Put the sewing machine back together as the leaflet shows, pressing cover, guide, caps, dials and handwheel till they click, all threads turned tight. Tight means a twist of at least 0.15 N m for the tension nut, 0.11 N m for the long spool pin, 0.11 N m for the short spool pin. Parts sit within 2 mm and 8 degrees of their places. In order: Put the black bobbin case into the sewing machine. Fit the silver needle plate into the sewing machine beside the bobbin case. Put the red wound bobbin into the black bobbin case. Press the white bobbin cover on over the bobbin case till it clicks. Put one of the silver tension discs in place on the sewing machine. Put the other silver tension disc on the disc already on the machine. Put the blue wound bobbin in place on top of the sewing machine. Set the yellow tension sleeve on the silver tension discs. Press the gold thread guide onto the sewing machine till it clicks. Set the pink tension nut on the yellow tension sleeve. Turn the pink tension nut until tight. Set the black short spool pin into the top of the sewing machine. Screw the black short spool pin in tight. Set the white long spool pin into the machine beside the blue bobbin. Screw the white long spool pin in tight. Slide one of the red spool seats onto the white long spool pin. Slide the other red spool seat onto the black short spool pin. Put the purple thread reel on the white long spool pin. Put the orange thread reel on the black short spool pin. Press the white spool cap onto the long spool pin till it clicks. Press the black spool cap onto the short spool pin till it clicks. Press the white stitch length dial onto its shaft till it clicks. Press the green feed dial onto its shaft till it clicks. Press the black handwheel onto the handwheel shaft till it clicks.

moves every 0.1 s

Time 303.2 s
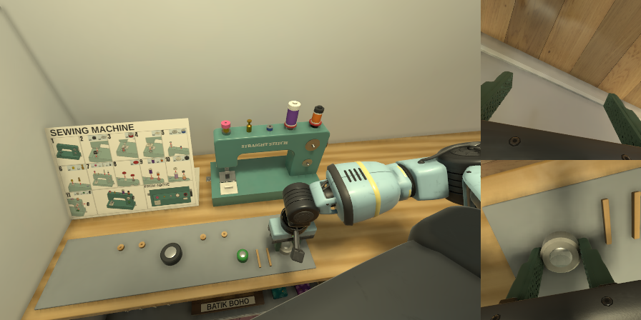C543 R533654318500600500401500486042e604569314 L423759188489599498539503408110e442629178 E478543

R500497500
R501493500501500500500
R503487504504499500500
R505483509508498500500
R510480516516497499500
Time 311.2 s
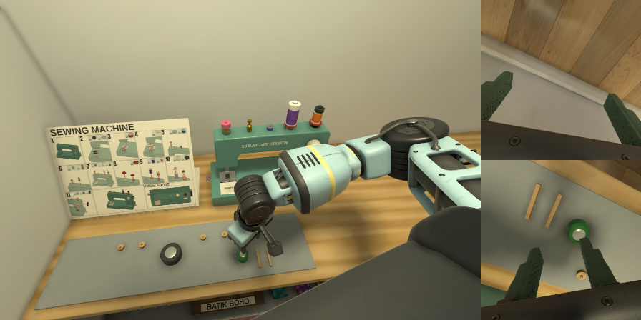C543 R505642314500600503430501429045e580564325 L423759188489599498539503408110e442629178 E478543

R487507485
R492504492
R496502496
hold
hold
hold
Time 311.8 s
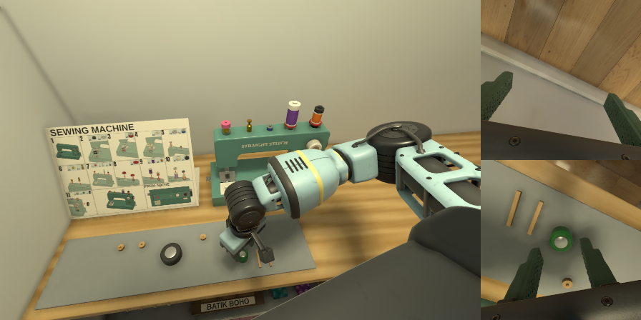C543 R502644311500600500430500428045e574567325 L423759188489599498539503408110e442629178 E478543

R500503501
R500507501
R500513501
R500517501
R500518500
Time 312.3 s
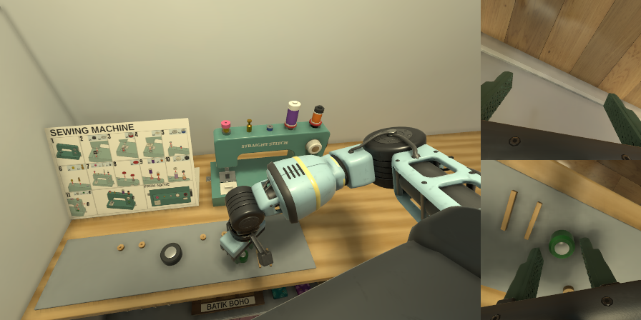C543 R502650311500600500430500428045e574569325 L423759188489599498539503408110e442629178 E478543

R499516500
R500511500
R500506500
R500502500500501500500
hold
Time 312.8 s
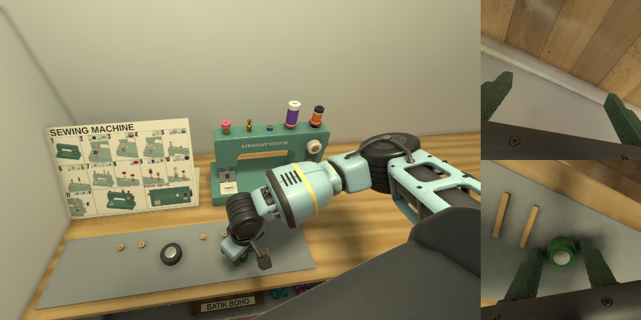C543 R502654311500600500430500429045e573572324 L423759188489599498539503408110e442629178 E478543

hold
R500500500500500500477
hold
hold
hold
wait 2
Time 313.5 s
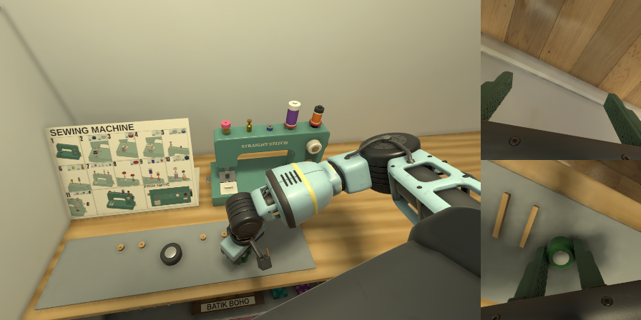C543 R502654311500600500430500429031e573572324 L423759188489599498539503408110e442629178 E478543

R500497500
R500494501
R503490504503499499500e502490502
R509488508507497498500e504487503
R519487516513495497500e510486502
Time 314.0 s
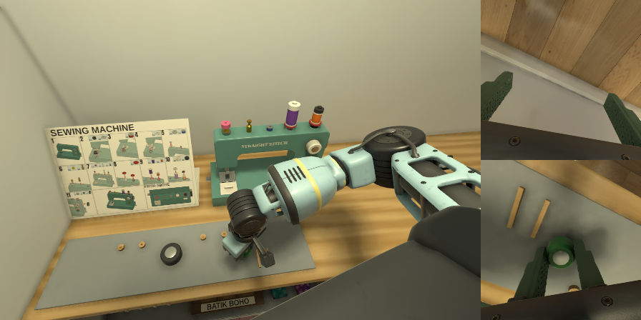C543 R505650314502600507432506427031e574569325 L423759188489599498539503408110e442629179 E478543

R528490523519493495500e515488501
R533489529524491494500e517488499
R535490531525491494500e519490498
R535489532526491494500e520491497
R535488531527490493500e520494496
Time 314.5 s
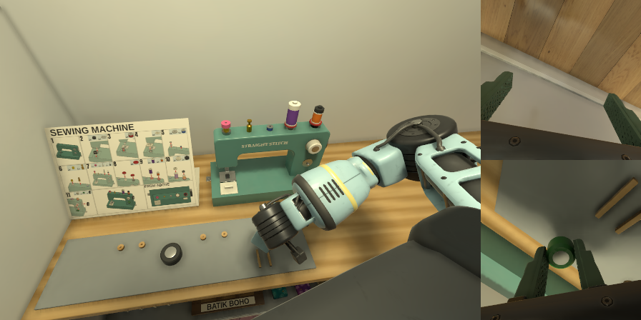C543 R522644329506586550447545428031e584563324 L423759188489599498539502408110e442629178 E478543

R535486531527490493500e521495494
R535487531526490494500e527502489
R534487531526490494500e535511483
R534487529527490494500e540517477
R533485529527491494500e541517473
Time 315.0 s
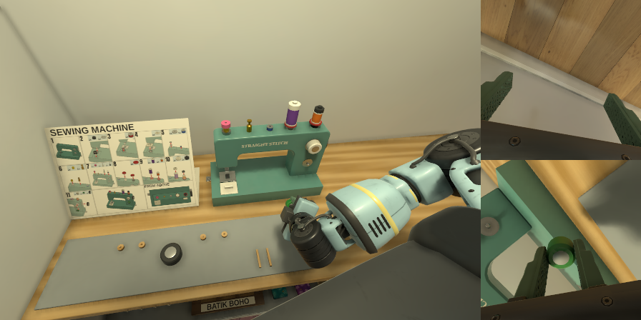C543 R541637346502552585466580451031e600566317 L423759188489599498539503408110e442629178 E478543

R533484529527491494500e537511473
R533485528527490494500e533507474
R532485527526490494500e526502478
R527487524523491495500e518501484
R521489522519492496500e512502488
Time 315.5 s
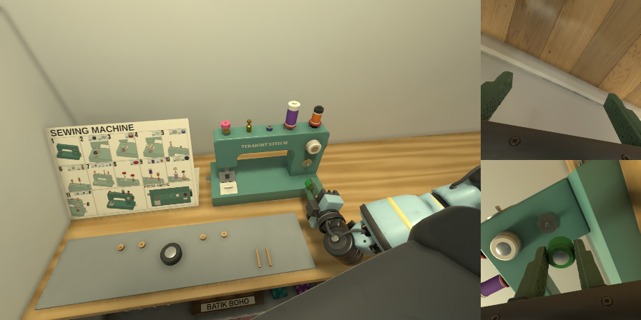C543 R557630360489510599480597488031e616569305 L423759188489599498539503408110e442629179 E478543

R514493519513495497500e507503493
R508494517508497498500
R502498513
R499499509
R499500504
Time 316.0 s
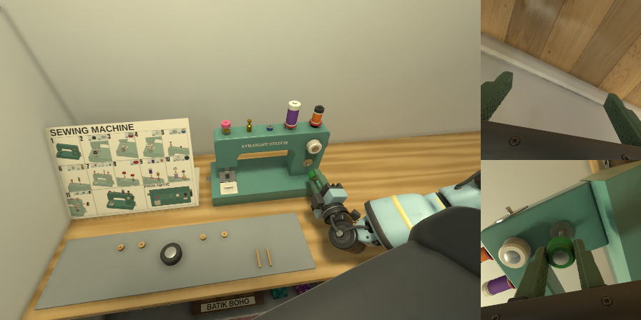C543 R560628367485500599483598497031e618569303 L423759188489599498539503408110e442629178 E478543

hold
hold
hold
R499500504
R498500509
R498500514
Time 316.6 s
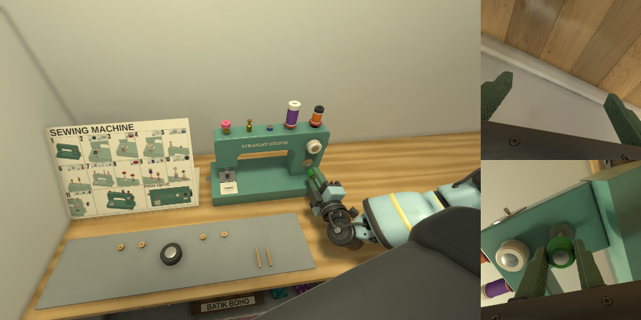C543 R559628370485501599483598497031e617569304 L423759188489599498539503408110e442629178 E478543

R498501517501501500500
R498501516
R497501513
R498499510
R499499508
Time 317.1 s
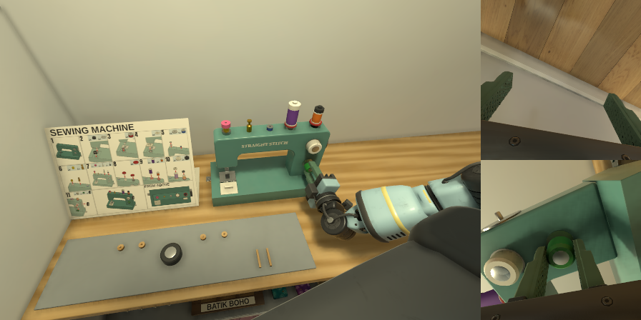C543 R558628377486500599483598498031e614570306 L423759188489599498539503408110e442629178 E478543

R499500508
R499500509
R499500511
R498500512e494498505
R498500515
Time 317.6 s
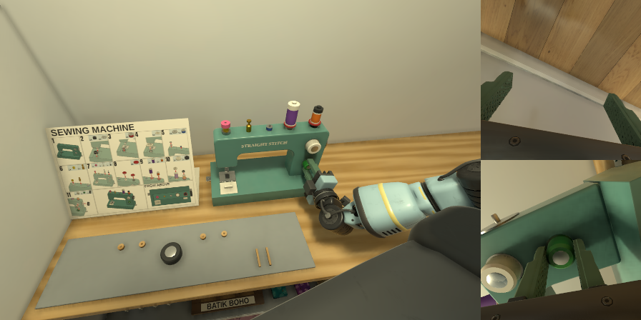C543 R558629381486500599483599498031e613571309 L423759189489599498539503408110e442629179 E478543

R498500517
R498500517
hold
hold
hold
R498501509
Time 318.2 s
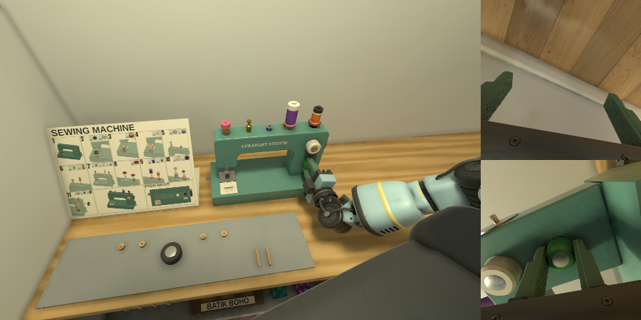C543 R558628382486500599483599498031e612570309 L423759189489599498539503408110e441629180 E478543

R499501506
R499501502
R499501499
R499501499
hold
hold
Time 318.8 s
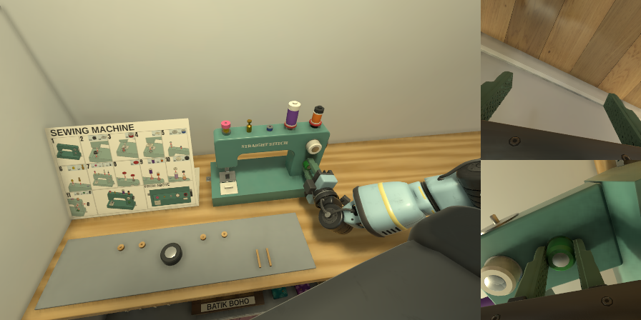C543 R558628380486500599483599498031e613570308 L423759188489599498539503408110e442629179 E478543

hold
hold
R499501500
R499501500500500500510
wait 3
R501500499
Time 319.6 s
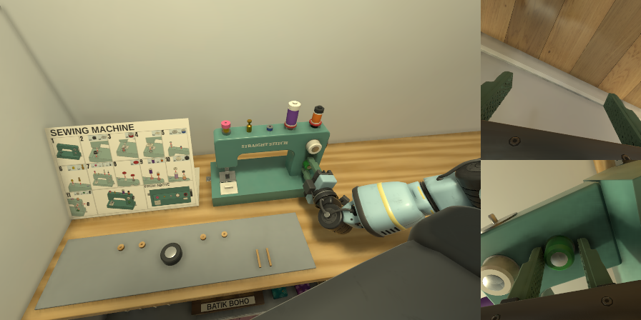C543 R558629380486500599483599498041e612570308 L423759188489599498539503408110e442629179 E478543

R501500494
R501500487
R497501478498500502500
R489502472495501504530
R474505469491503508500e493504505
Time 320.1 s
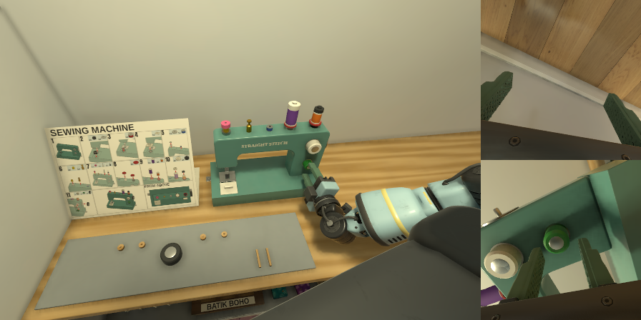C543 R556629372487503599480598495049e614571306 L423759188489599498539503408110e442629179 E478543

R460507469486504511500e483508511
R449509469483505513500e475513514
R446509468482505515500e469517515
R444510467482505515500e465519515
R444510466481505515500e461520513
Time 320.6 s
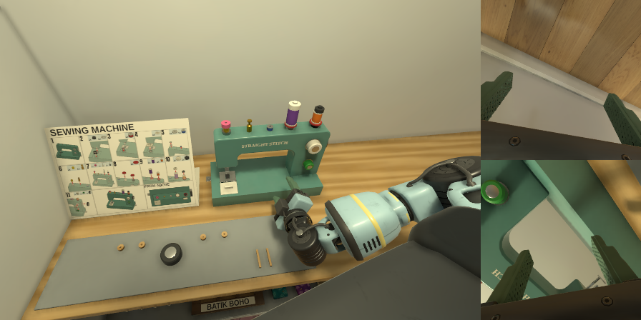C543 R530633354492530595456585470071e601578312 L423759188489599498539502408110e442629178 E478543

R444509467481506515500e459520510
R444509467481506515500e458521507
R443509466482505515500e457522504
R443509466482505515500e456522500
R443509466481505515500e457522497
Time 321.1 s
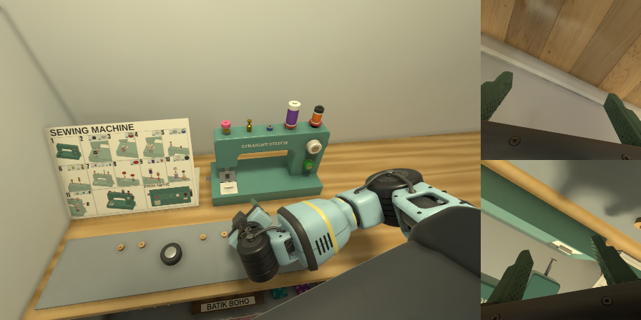C543 R500638336489558581432555451071e578589315 L423759188489599498539502408110e442629178 E478543

R443508466481505515500e457521493
R442508465481505515500e458521490
R442507466482505515500e459518487
R444507467483505515500e461517485
R447506469484505514500e464515484
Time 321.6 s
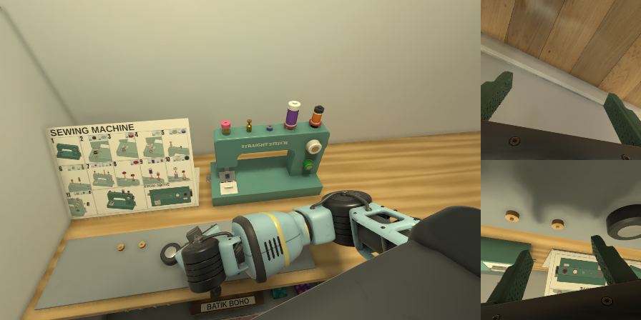C543 R469642318477578559417516447071e555600310 L423759188489599498539503408110e442629178 E478543

R457505474488503510500
R468503481493501506500
R480502488497501503500
R489501494499500501500
R495500497
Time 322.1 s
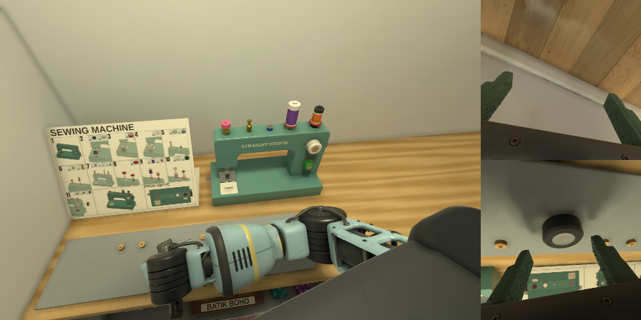C543 R454644308471582549414500449071e544604304 L423759188489599498539503408110e442629178 E478543

R499500499
hold
hold
R498502503
R496505507
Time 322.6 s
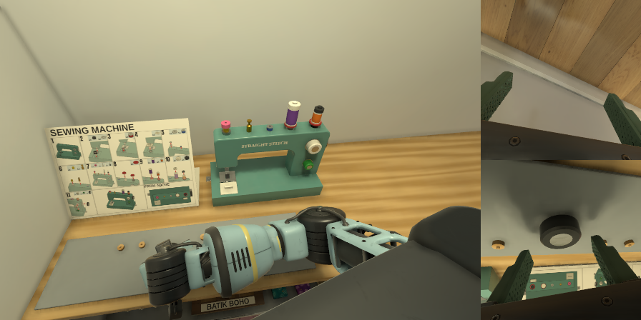C543 R453644308471582549414500449071e543604303 L423759188489599498539503408110e442629178 E478543

R494508510
R493510512
R495512509e497499500
R498513505e498500499
R499512501e500502498
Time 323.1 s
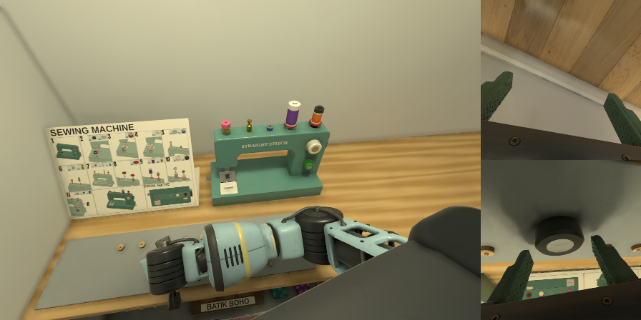C543 R451650313471582549414500449071e542604303 L423759188489599498539502408110e442629178 E478543

R500510500
R500507500
R500504500500501500500
hold
hold
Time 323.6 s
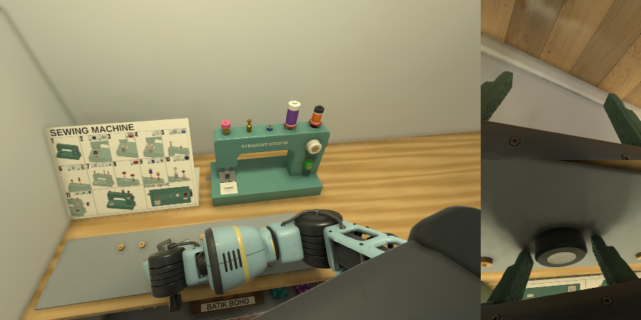C543 R451653313471582549414500449071e542605302 L423759188489599498539503408110e442629178 E478543

hold
R500500500500500500477
hold
hold
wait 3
R500497500
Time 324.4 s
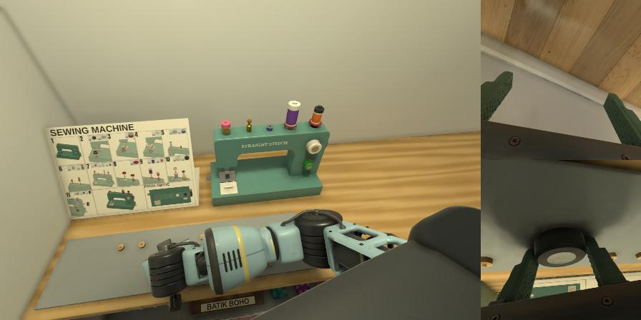C543 R451653313471582549414500449056e542605302 L423759188489599498539503408110e442629178 E478543

R501493500
R507489503499501501500
R515487507496503503500
R530486513492506506500e535498511
R543486518490509509500e551497511
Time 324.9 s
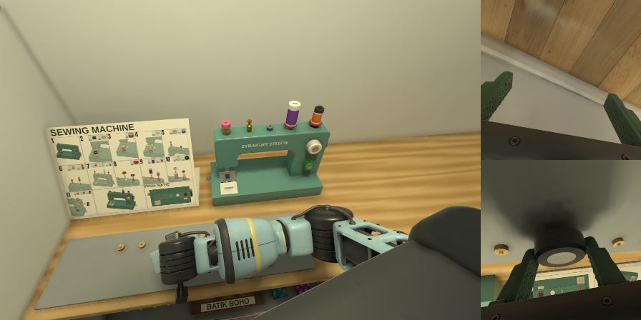C543 R457648316470584546412493454056e550604305 L423759188489599498539503408110e442629178 E478543

R551487522488511511500e562496507
R554487523487512512500e566493503
R555488524486512511500
R555488524486512511500
R555487524486512512500
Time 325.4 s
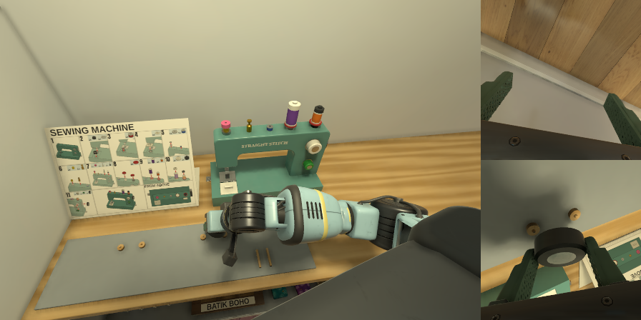C543 R486641328460586533408466479056e584600306 L423759188489599498539503408110e442629178 E478543

R556487524486512512500e562474489
R555487524486512511500e558468488
R555486524486512511500
R555487524486512511500
R555486524486512512500
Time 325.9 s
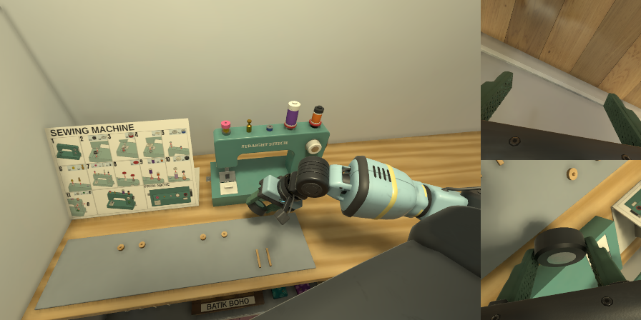C543 R516634341448583521417446510056e614584299 L423759188489599498539503408110e442629179 E478543

R554486524486512512500
R554486525486512512500
R554486525486512511500
R555486525486512512500
R554486524486512512500
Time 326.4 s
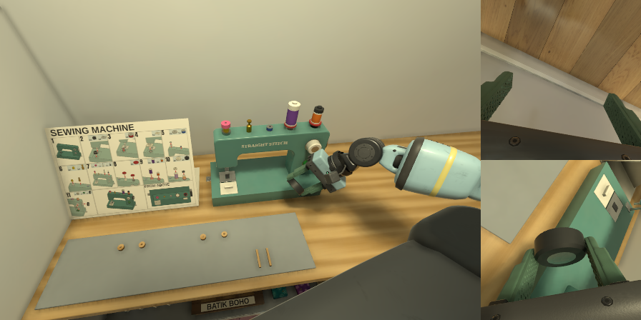C543 R545626355435575514436437543056e629568290 L423759188489599498539503408110e442629179 E478543

R554485525486512512500
R554485525486512512500
R553485526486511512500
R547485530487511511500e493508509
R540486533487511511500e485514517
